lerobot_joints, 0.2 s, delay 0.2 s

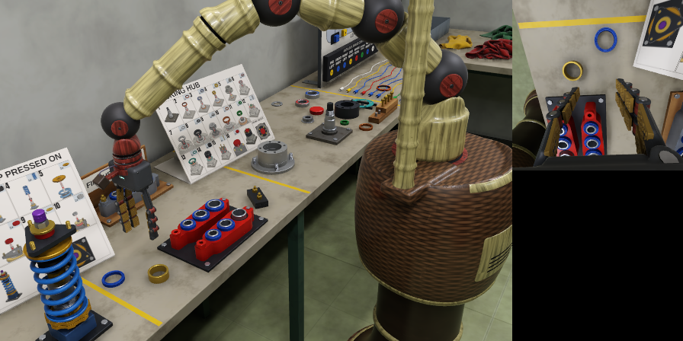R joints -61 46 19 63 0 51 136, 392 641 111, 0 -1 -100, 97 25 0, 67. Torso joints 259. Base. Camera -576 1043 799, 69 -54 -48, -64 -77 -5
{"j1.pos": -60.6, "j2.pos": 46.2, "j3.pos": 19.3, "j4.pos": 63.3, "j5.pos": 0.0, "j6.pos": 51.2, "j7.pos": 136.0, "grip.pos": 51, "t1.pos": 258.9, "forward.pos": 0.0, "left.pos": 0.0, "turn_left.pos": 0.0}

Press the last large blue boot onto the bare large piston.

{"j1.pos": -62.8, "j2.pos": 62.1, "j3.pos": 11.9, "j4.pos": 46.0, "j5.pos": 0.0, "j6.pos": 59.2, "j7.pos": 138.3, "grip.pos": 51, "t1.pos": 258.9, "forward.pos": 0.0, "left.pos": 0.0, "turn_left.pos": 0.0}
